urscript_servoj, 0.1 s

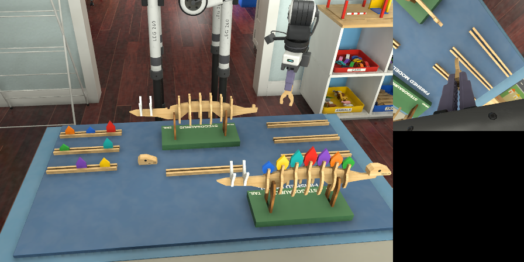R joints -87 105 92 106 76 84 102, 645 269 223, 0 1 -100, -87 50 0, 5. Torso joints 661. Base. Camera 1569 -99 739, -81 7 -59, 8 100 1
servoj([-1.5229, 1.8329, 1.6005, 1.8532, 1.3349, 1.4688, 1.7746])
rq_move(243)
set_torso([0.661])
set_base([0.000, 0.000, 0.0000])

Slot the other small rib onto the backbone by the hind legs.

servoj([-1.4914, 1.8494, 1.5528, 1.9520, 1.3052, 1.4794, 1.7862])
rq_move(254)
